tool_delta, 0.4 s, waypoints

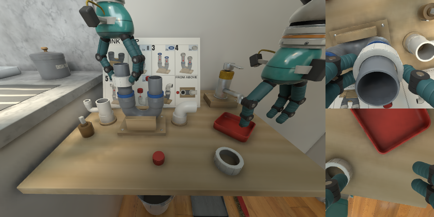R 232 157 221, 0 100 0, 97 0 25, 77, tips 0 -48 145, 12 47 147, -12 47 146. L -110 82 317, -1 100 -2, -96 0 27, 49, tips 0 33 145, 12 -34 146, -12 -33 147. Base. Head 1 31. Camera 256, 0 51 86, 100 0 0

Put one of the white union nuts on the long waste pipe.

R500500500500500500501t500500500i500500500m500500500 L500500535500500500485t500483495i500515497m500515497 B500500500 E500500
